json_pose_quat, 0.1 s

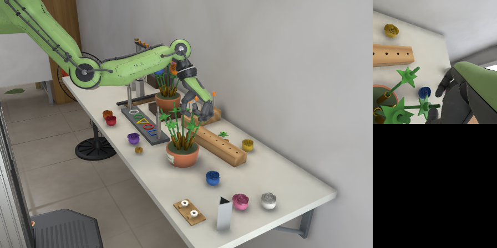R 550 -443 1031, -34 -9 -94, 76 -61 -22, 12, tips 18 28 106, 18 67 108, 6 43 75, -10 40 66. Base. Camera 159 -1306 1492, 35 82 -45, 92 -38 2
{"arm": {"position": [0.550, -0.443, 1.031], "rotation": [0.035, -0.880, -0.442, 0.174], "gripper": 0.012, "thumb": [0.018, 0.028, 0.106], "index": [0.018, 0.067, 0.108], "middle": [0.006, 0.043, 0.075], "ring": [-0.010, 0.040, 0.066]}, "base": [0.000, 0.000, 0.000]}

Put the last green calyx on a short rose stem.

{"arm": {"position": [0.557, -0.442, 1.063], "rotation": [0.033, -0.873, -0.453, 0.178], "gripper": 0.013, "thumb": [0.017, 0.027, 0.106], "index": [0.018, 0.066, 0.108], "middle": [0.006, 0.044, 0.075]}}
